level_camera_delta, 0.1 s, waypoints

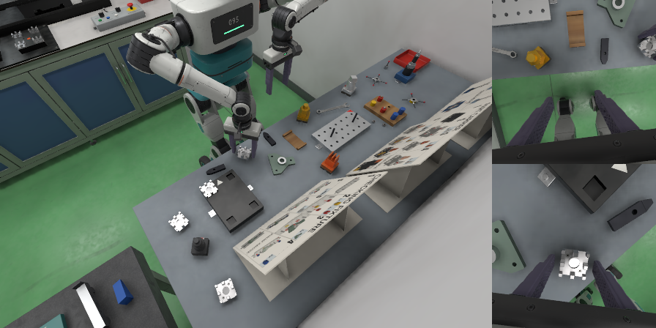R -28 785 583, 0 100 0, -95 0 30, 73. L 111 632 800, 0 100 0, -77 0 -64, 80. Base. Camera 1630, -2 83 55, 100 2 0

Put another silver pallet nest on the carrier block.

R500499500500500500467 L499500500500500500500
